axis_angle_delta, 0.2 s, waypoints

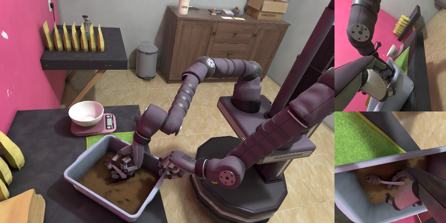R 824 186 71, 90 15 -40, -42 25 -87, 20, tips 15 44 136, 21 78 140, 4 79 140, -9 30 61, -21 31 56. L 637 254 81, 54 -13 -83, -44 79 -41, 0, tips 15 -34 139, 23 -49 140, 7 -47 140, -9 -37 58, -23 -35 52. Camera 824 692 735, -27 -74 -61, -96 25 13

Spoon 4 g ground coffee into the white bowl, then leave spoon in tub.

right position: 0.2 -0.1 0.7; rotation: 0.20 -0.95 -0.22 1.3; gripper: 2.0; thumb: 0.0 0.0 0.0; middle: 0.0 0.0 0.0; ring: 0.0 0.0 0.0; little: 0.0 0.0 0.0
left position: 0.0 0.0 0.0; rotation: 0.68 0.34 -0.65 0.3; thumb: -0.4 -1.5 -0.5; index: -0.2 1.0 -0.5; middle: 0.0 0.5 -0.3; ring: 0.0 0.0 0.0; little: 0.0 0.0 0.0
